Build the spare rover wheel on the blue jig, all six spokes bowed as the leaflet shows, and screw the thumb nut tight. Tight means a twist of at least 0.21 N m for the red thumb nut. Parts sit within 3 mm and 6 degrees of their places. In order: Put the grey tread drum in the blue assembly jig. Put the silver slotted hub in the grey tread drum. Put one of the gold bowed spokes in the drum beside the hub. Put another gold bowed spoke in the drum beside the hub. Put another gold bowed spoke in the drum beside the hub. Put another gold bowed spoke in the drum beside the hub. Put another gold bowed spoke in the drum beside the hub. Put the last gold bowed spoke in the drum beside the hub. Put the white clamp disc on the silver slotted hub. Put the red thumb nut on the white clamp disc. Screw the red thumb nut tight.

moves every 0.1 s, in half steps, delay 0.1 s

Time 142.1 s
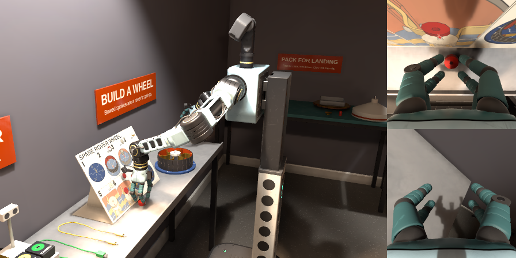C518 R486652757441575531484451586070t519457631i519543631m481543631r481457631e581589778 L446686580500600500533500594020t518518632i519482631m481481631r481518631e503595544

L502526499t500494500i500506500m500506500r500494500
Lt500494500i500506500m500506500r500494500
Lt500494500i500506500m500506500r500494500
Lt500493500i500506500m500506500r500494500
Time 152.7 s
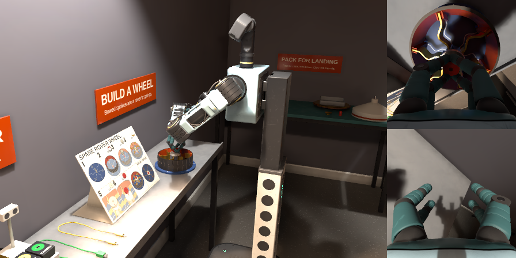C518 R486652758441575531484451586070t519457631i519543631m481543631r481457631e582589778 L475669686492600496590509543000t521503630i519491632m481495630r481506630e485618611

Lt499517501i500487500m500484501r500515501
Lt499517501i500486500m500482501r500516501
Lt498511500i500488500m500485501
Lt499503500i500496500m500495500r500504500
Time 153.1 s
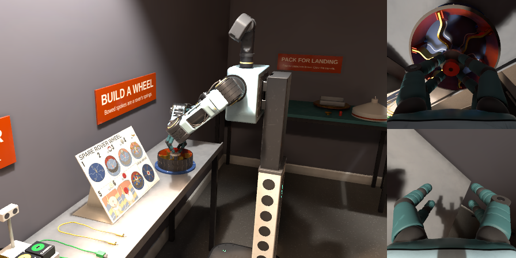C518 R486652758441575531484451586070t519457631i519543631m481543631r481457631e582589778 L475669686492600496590509543026t519521631i519480631m481480631r481520631e485618611

Lt499499500m500501500
L501498497502500495500i500502500r500499500
L499494498507500489500
L499492496510482486500
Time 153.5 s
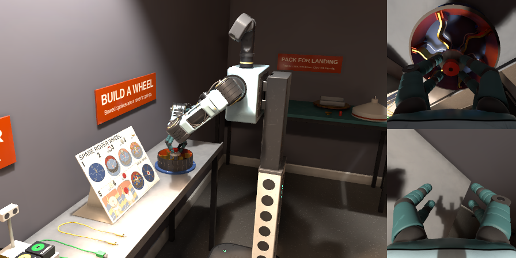C518 R486652758441575531484451586070t519457631i519543631m481543631r481457631e582589778 L476669686494600497590507543028t518522631i519478631m481478631r481522631e485618611

L499492496509448490500
L501496496505416496500t500496500i500504500m500504500r500495500
L501500497502400499500e522520507
L502500499500394500500t500496500i500504500m500504500r500495500
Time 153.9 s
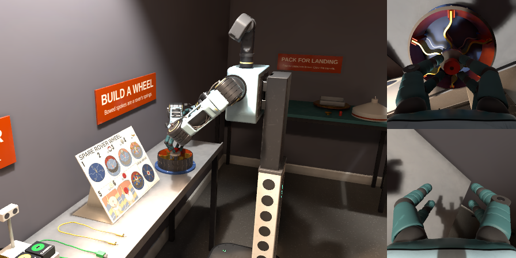C518 R486652757441575531484451586070t519457631i519543631m481543631r481457631e582589778 L475668685499600500567501575022t518519631i519480631m481481631r481519631e487621610

L502500499500394500500t500496500i500504500m500504500r500495500
L501500497500436500500t500496500i500504500m500504500r500495500
L501500497501514502500t500496500i500504500m500504500r500495500
L501498497501584502500t500496500i500504500m500504500r500495500
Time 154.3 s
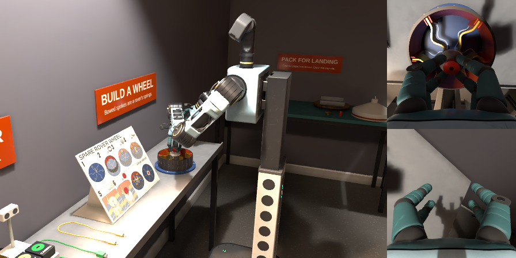C518 R486652758441575531484451586070t519457631i519543631m481543631r481457631e582589778 L475668686500600499529501596015t518515631i519484631m481485631r481514631e491623611

L501498497500624500500t500501500i500504500m500504500r500495500e465468491
L501500497497636499500i500504500m500499500r500495500
L501500496497638499500t500499500i500502500m500501500r500498499
L501500497499638498500t500494498i500507497m500506497r500492496
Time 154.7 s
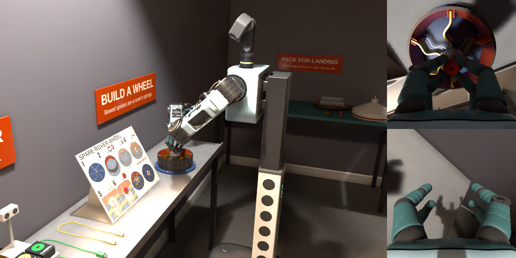C518 R486652758441574531484451586070t519457631i519543631m481543631r481457631e582589778 L475668686499600499583501555013t518515631i519486631m481487631r481511632e486620610

L501500497499636498500t500490497i500513494m500512495r500487493
L501500497499636498500t500491496i500515493m500513494r500485492e471464497
L501498497499638498500t500493497r500486493
L501498497499638498500
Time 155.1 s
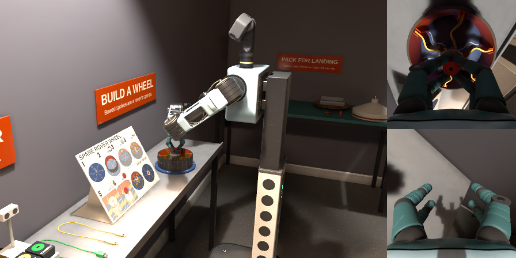C518 R486652757441575531484451586070t519457631i519543631m481543631r481457631e582589778 L475668686499600499598501478006t518510629i519488630m481490629r481509630e482614609

L502496499499638498500m500509496r500489495
L504496499497636499500
L504496499498636501500
L504498499498638501500
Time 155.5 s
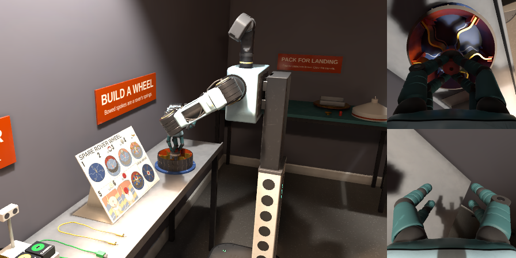C518 R486652758441575531484451586070t519457631i519543631m481543631r481457631e582589778 L475669686499600499543500409005t519510629i519488630m481492629r481507629e477608609

L503496497499638498500e482468504
L503496497497638499500
L503496497497636499500
L503498497498638501500
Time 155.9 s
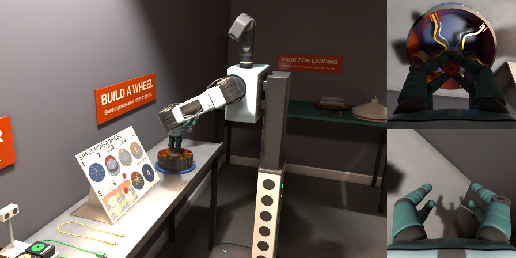C518 R486652758441575531484451586070t519457631i519543631m481543631r481457631e582589778 L475669686499600500473499404005t519509629i519488630m481492629r481507629e475604610

L503498497500638500500
L503498497499638498500
L503496497497636499500e488472508
L503496497498636501500
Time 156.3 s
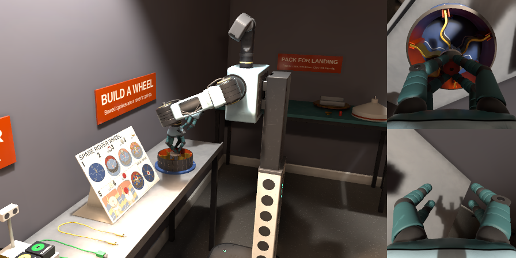C518 R486652758441575531484451586070t519457631i519543631m481543631r481457631e582589778 L475669686499600500407499462005t519510629i519488630m481492629r481507629e473599611

L503496497498638501500
L502496495500638500500
L501498496498638501500
L501498496500638500500
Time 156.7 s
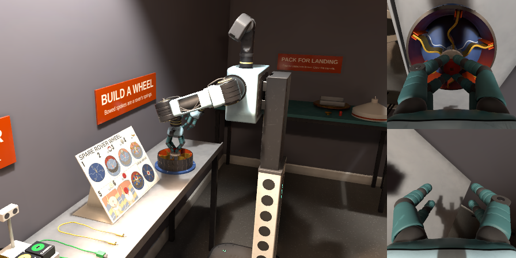C518 R486652758441575531484451586070t519457631i519543631m481543631r481457631e582589778 L475669686499600500405499532005t519510629i519489630m481492629r481507629e472596611

L501498496498638501500e494476506
L501496497498636501500t500497499i500507497m500503499r500495498
L501496497498636501500t500499500i500499500m500499500r500501500
L501498497500612500500t500502500i500498500m500498500r500502500
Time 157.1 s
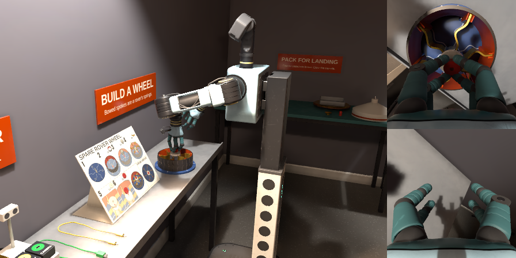C518 R486652758441575531484451586070t519457631i519543631m481543631r481457631e582589778 L475669686499600500457500590006t519510630i519488630m481492629r481508630e471593612

L501498497500570500500t500504500i500496500m500496500r500504500
Lt499510501i500493500m500490501r500511501
Lt499512501i500492500m500487502r500513501
L499498498500502500500t499511501i500495500r500512501
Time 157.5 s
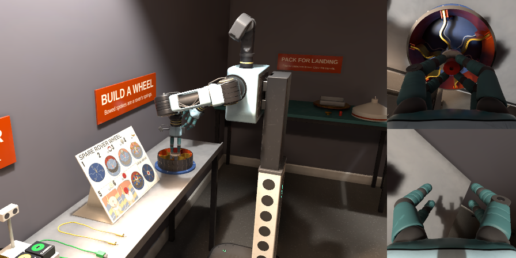C518 R486652757441575531484451586070t519457631i519543631m481543631r481457631e582589778 L475669686499600500497500600018t519517630i519482631m481486629r481515630e470591613

Lt500503500m500494501r500505500
Lt500499500r500501500
L501500497500492500500
L503500497500454500500
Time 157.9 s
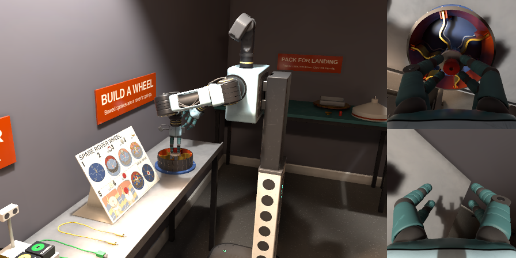C518 R486652758441575531484451586070t519457631i519543631m481543631r481457631e582589778 L475668686499600500496500600027t519522631i519479631m481478631r481522631e470591613

L503500497500412500500
L501498497502380499500e503512497
L501498497503368501500
L501500497503364501500
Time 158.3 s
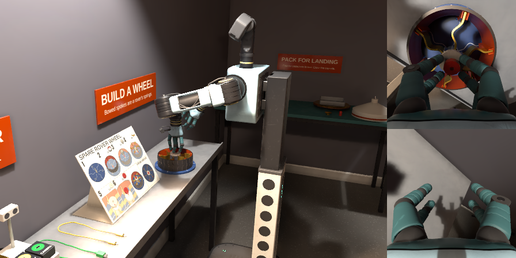C518 R486652758441575531484451586070t519457631i519543631m481543631r481457631e582589778 L475668686499600500449500586026t519521631i519479631m481478631r481522631e471593612

L501500497501362502500
L501500497500362500500
L501498497502362499500e506518498
L501500497503362501500
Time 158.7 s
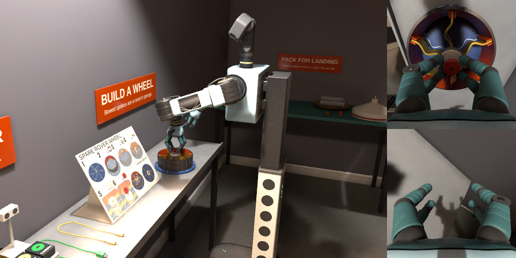C518 R486652758441575531484451586070t519457631i519543631m481543631r481457631e582589778 L475669686499600499401499513026t519521631i519479631m481478631r481522631e472597611

L501498497503364501500
L501500497500364500500
L501498497502364499500
L501500497502362499500
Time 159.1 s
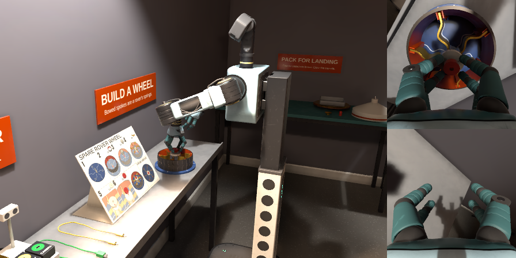C518 R486652758441575531484451586070t519457631i519543631m481543631r481457631e582589778 L475668686499600499416499445026t519521631i519479631m481478631r481522631e473599610

L501500497503362501500e509522497
L501500497501362502500
L501500497501362502500
L501498497503364501500
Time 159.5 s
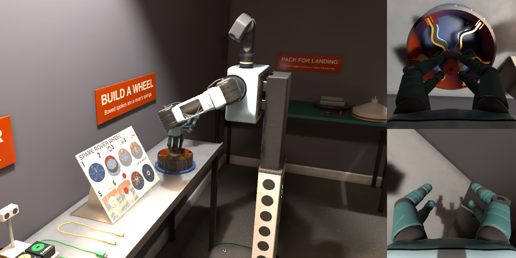C518 R486652758441575531484451586070t519457631i519543631m481543631r481457631e582589778 L475669686499600499492499400026t519521631i519479631m481478631r481522631e475605610

L501498497503364501500
L501498497503364501500
L501500497503362501500e517526500
L501500497503362501500
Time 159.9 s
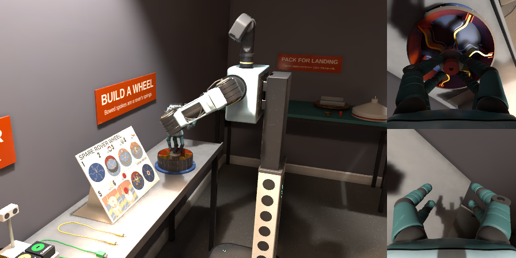C518 R486652758441575531484451586070t519457631i519543631m481543631r481457631e582589778 L475668686499600500567500425026t519521631i519479631m481478631r481522631e478610609

L501500497503362501500
L501500497503364501500
L501500497503364501500e522528503
L501500497501364502500
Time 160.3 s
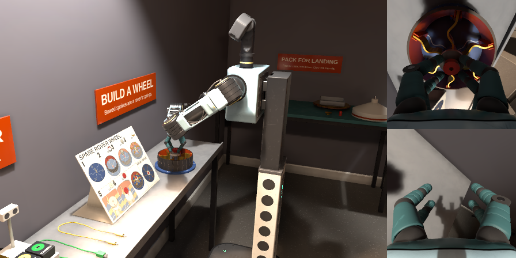C518 R486652758441575531484451586070t519457631i519543631m481543631r481457631e582589778 L475669686499600500600501497027t519521631i519479631m481478631r481522631e482615609

L501498497500362500500t500496500i500504500m500504500r500496500
L503498497503362501500
L503500497503362501500m500504500r500496500e530530506
L503500497501364502500t500496500i500504500m500504500r500496500
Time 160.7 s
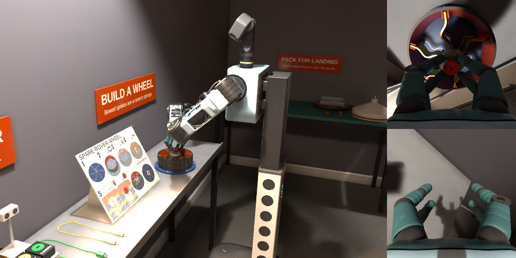C518 R486652758441575531484451586070t519457631i519543631m481543631r481457631e582589778 L475668686499600500578501563020t519518631i519481631m481481631r481519631e485619610

L501500497501378502500i500504500m500504500r500496500
L501500497500454500500t500496500i500504500m500504500r500496500
L501500497500540500500t500496500i500504500m500504500r500496500
L501498497500604500500t500496500i500504500m500504500r500496500e468472494
